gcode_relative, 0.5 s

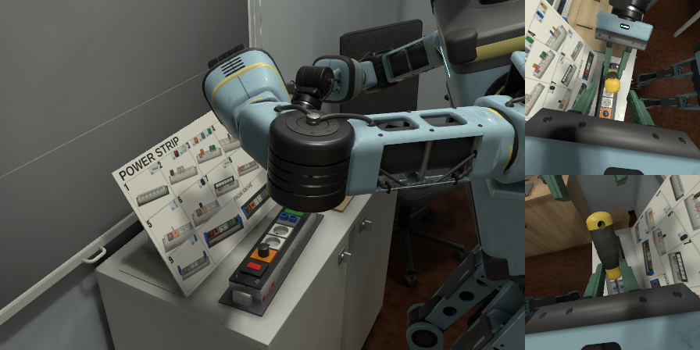R 436 -29 217, 22 76 -62, 96 -27 0, 27. L 454 34 309, -15 -56 -82, -96 28 -1, 54. Base. Camera 270 922 753, 19 -84 -51, -98 -21 -2

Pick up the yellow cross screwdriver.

T1 G91 G1 X0.0 Y0.0 Z0.0 A0.0 B0.0 C0.0 S0.4
T2 G91 G1 X-6.3 Y-24.0 Z-40.7
